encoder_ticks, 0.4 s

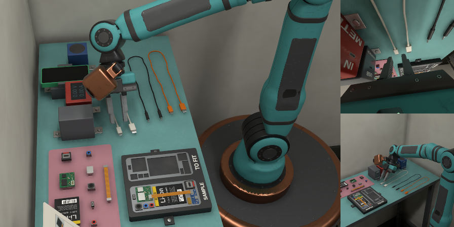R joints 27 -6 121 33 75 -114, 540 -115 862, 16 52 -84, -96 27 -1, 25. Camera 940 726 1806, -40 -59 -70, -85 52 5
2359,1976,3420,2427,2902,756,25

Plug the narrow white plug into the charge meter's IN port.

2351,1985,3440,2433,2874,745,25
